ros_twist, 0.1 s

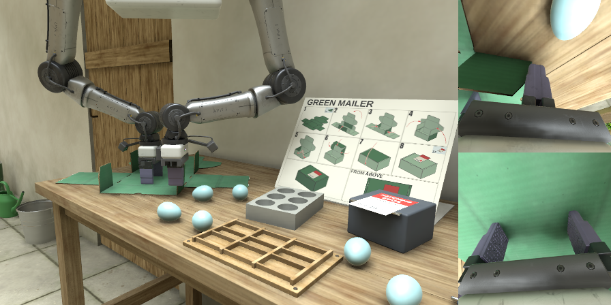R -49 -70 15, 0 0 -100, -99 17 0, 90. L 133 21 47, 0 0 -100, 99 -16 0, 0. Base. Camera 1044 96 291, -98 7 -18, 8 100 0

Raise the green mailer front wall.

right_twist: {linear: {x: 0.000, y: 0.000, z: 0.000}, angular: {x: 0.00, y: 0.00, z: 0.00}}
right_gripper: {position: 0.090}
left_twist: {linear: {x: -0.019, y: 0.005, z: 0.051}, angular: {x: 0.00, y: 0.00, z: 0.00}}
left_gripper: {position: 0.000}
cmd_vel: {linear: {x: 0.000, y: 0.000}, angular: {z: 0.00}}
